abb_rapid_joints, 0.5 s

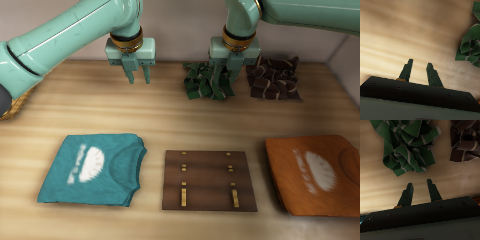R joints 113 28 -101 88 -117 96 -148, 591 -129 891, 13 0 -99, -1 -100 0, 36. L joints 89 23 -67 87 114 -128 103, 593 118 887, 13 1 -99, 1 -100 -1, 36. Torso joints 213. Base. Head 0 54. Camera 196 0 1235, 58 0 -81, 0 -100 0
T_ROB_R: MoveAbsJ [112.6,27.5,-101.0,88.5,-117.5,95.5,-147.7], vmax, fine, tool0;
T_ROB_R: g_MoveTo 36.0;
T_ROB_L: MoveAbsJ [88.8,23.1,-66.7,86.9,113.6,-128.4,103.5], vmax, fine, tool0;
T_ROB_L: g_MoveTo 36.0;
Set_torso [212.6];
Set_base [0.0,0.0,0.0];
Set_head [0.0,54.4];

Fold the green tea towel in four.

T_ROB_R: MoveAbsJ [112.7,27.4,-101.0,88.4,-117.5,95.6,-147.7], vmax, fine, tool0;
T_ROB_L: MoveAbsJ [88.7,23.3,-66.6,87.1,113.6,-128.4,103.4], vmax, fine, tool0;
Set_base [-0.1,-45.3,0.1];
